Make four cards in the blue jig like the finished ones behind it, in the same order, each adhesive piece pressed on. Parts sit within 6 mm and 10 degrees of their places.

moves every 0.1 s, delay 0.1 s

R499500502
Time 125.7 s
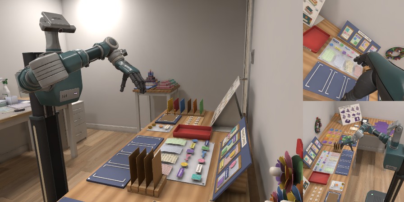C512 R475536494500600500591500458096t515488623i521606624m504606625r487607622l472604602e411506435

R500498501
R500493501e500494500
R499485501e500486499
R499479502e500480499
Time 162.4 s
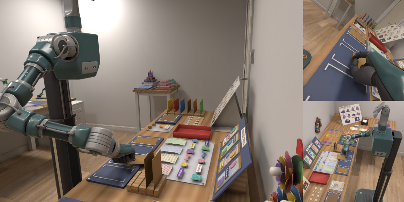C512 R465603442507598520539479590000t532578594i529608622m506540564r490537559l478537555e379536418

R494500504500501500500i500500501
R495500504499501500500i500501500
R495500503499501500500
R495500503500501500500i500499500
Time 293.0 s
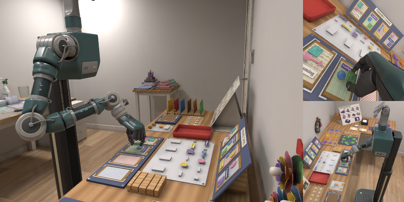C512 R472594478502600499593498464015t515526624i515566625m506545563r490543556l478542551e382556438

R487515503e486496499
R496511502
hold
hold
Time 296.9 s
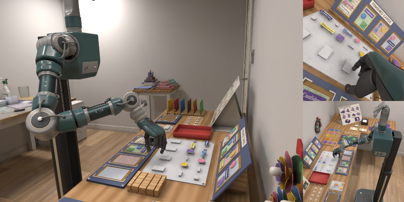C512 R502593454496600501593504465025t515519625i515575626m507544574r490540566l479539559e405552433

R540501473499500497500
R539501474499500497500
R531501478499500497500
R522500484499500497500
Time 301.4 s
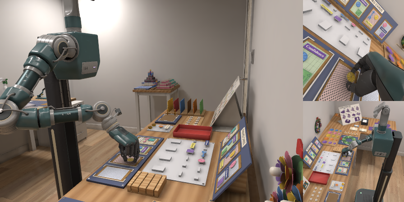C512 R472598450501600499594498465015t514525624i515567626m507544566r490542559l478540553e373543425

Rt500496500i500502500
Rt500494500i500506499m500500501r500500501l500500501
Rt501493500i500505499m500500505r500500502
Ri500503499m499500506l500500502
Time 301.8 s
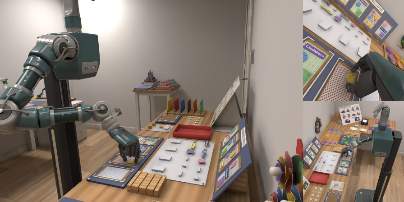C512 R472598450501600499593498465022t515521624i515572625m507544567r490542559l478540553e373543425

Rm499500506r500500502l501498503
R499500501l501498503
R499497502m500500502r500500502l501499503
R497494502500499500500t500498501r499500502l500500502
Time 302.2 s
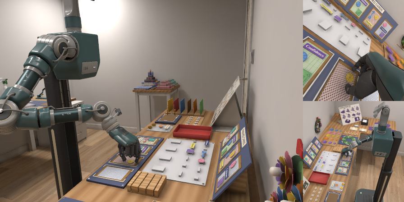C512 R472598450501600499593499465025t515518624i515573625m506544573r490541562l479538557e373543425

R493493503502499504500t500501501m500500501
R489494504503500508500t500504500r500500502l500500501
R488497504503500509500l500500501
R489500504503500507500l500500501
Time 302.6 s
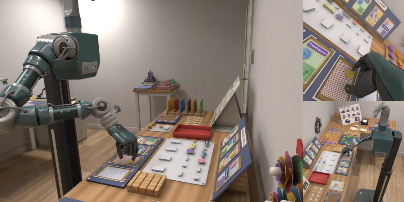C512 R468596451492600502593508465022t515521624i515573625m506543574r490541564l479539559e373540423

R493504503502500504500r500499501
R497507502
Rr500499501
R499504501i500500501
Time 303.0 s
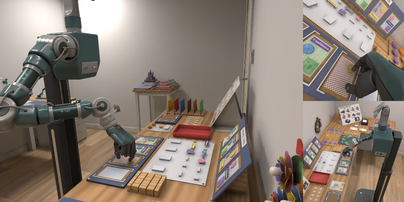C512 R466597451489599504593511465021t515521624i515571625m506543574r490540566l478539559e373540422

hold
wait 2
R499501502t500502500i500499501
R499497502t500503500i500498500
R503488502t500508499i500493499m500500497r500500498l501501498
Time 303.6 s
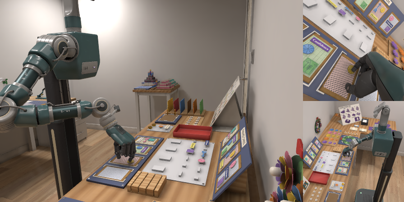C512 R466596451489599504593512465019t515523624i515570626m506543574r490540566l478539559e373540422

R510479502t500509498i500491498r500500497l501501497
R526484504499500499500t500499500i500501500m500500501r500500501l500500501
R542495506499500498500l500500502
R550501506499500498500
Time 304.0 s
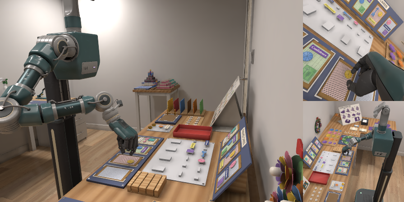C512 R476591453490599503593511465014t515526624i516568625m506543573r490540565l479539559e383545424

R550501506499500498500
R549501506499500497500
R548501506499500497500e542510513
R548501506498500497500e542506513
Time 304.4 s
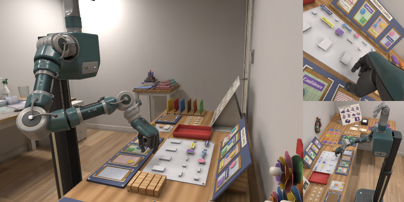C512 R496592456493600502594508465017t515524624i516569625m506543574r490540566l479539559e402552432

R549501507498500497500
R549502507499500497500
R549501506499500497500
R548501506499500496500
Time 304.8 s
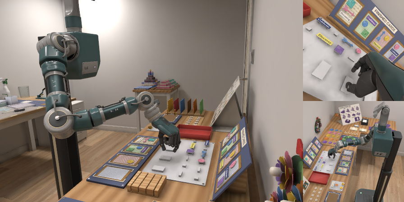C512 R517593459496600501594504465017t515524624i516569625m506543574r490540566l479539559e421553440

R548501506499500496500
R548501506498500497500
R547501506498500497500
R539501506
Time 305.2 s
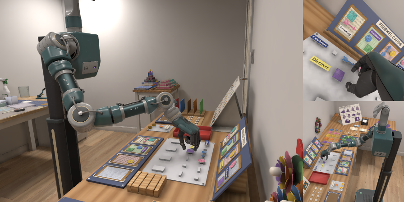C512 R539593462500600499594500466017t515524624i516569625m506543574r490540566l479539559e438550449

R528501504499501498500
R514500502
R503499501500500499500
hold
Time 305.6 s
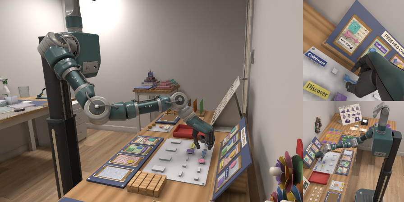C512 R549594463502600498594498465017t515524624i516569625m506543574r490540566l479539559e444548453

hold
R499506501
R499511501
R499513501
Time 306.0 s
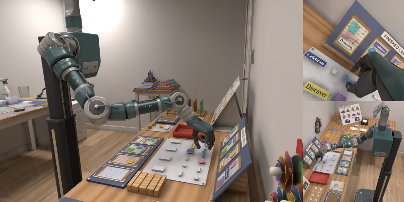C512 R549596463502600498594498465017t515524624i516569625m506543574r490540566l479539559e444548453

R499511501t500502500i500499500
R499507501t500508500i500493500
Rt500511500i500489500
R500500502t500501500i500498500
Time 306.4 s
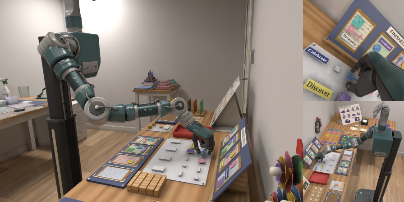C512 R549599463502600498594497465007t515531624i516563625m506543574r490540566l479539559e443549454

Rt500504499i500496499m500500499r500500499l500500499
Rt501507498i501494498m500500497r500500497l500500497
R499500501l501500497
Rt501508498i501494498m500500497r500500497
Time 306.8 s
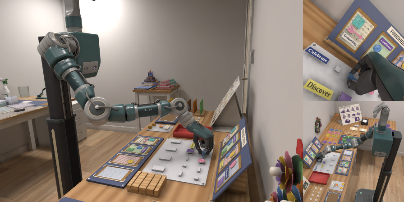C512 R549600463502600498594497465006t515532624i516561625m506544572r490540564l479539557e443549454

R499498501t501508498m500500497r500500497l501501498
R499495501m500500497r500500497l500500498
R497487501500499499500m500500497r500500497l500500498e498497492
R492480501500496499500m500500497r500500497l500500498
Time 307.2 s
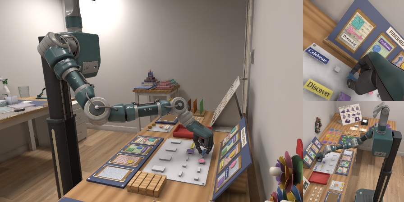C512 R549597464503600498594497466005t515532624i516561625m506544568r490540560l479540554e443548453

R482485500500490500500
R472494501500485500500m500500497r500501498l500501498
R467499501500482500500
R466500501500481500500
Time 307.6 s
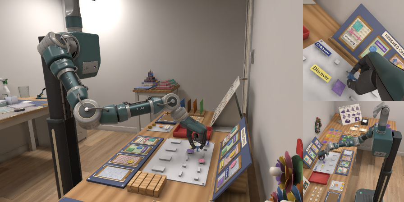C512 R538593463503600499599497485005t515532624i516561625m506544564r491541558l479541552e433549443

R467500501500481501500m500501498r499501499l500501499
R467500501500481501500
R467500501501481500500
R467500501501482500500r500501499
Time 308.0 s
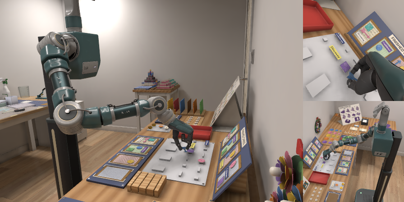C512 R524594462503600500599497514006t515532624i516561625m506545563r490542557l478542551e420547432

R467500501500482500500
R467500501500481500500
R467499501500481500500
R467500501500481501500
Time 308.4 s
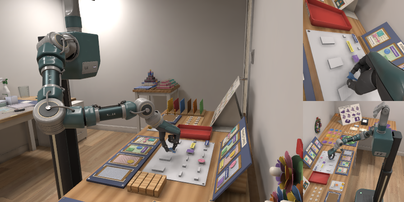C512 R510594462503600501591497541006t515532624i516561625m506545563r490542556l478542551e410542422

R466500501501481501500
R467500501501482500500
R467500501500482500500
R466500501500481501500
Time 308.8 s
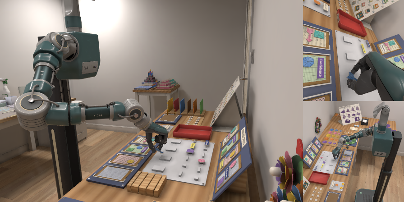C512 R495594461502600502577497564006t515532624i516561625m506545563r490542556l478542551e401535415

R467499501500481500500
R467500501500481500500
R467500502500481500500
R467500501500481501500
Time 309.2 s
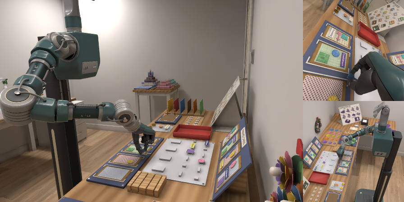C512 R481594461502600503555496583006t515532624i516561625m506545563r490542556l478542551e394529411

R469500501500482501500
R472503501500484500500
R481509501500490500500
R491514501500495500500
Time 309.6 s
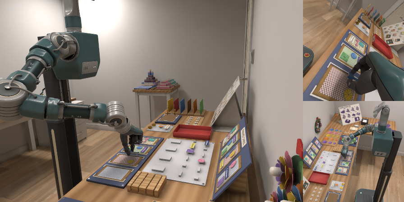C512 R469596460501600504535496594006t515532624i516561625m506545563r490542556l478542551e390525409

R497511502
hold
hold
Rt500506499i500495499
Rt500502500i500498500
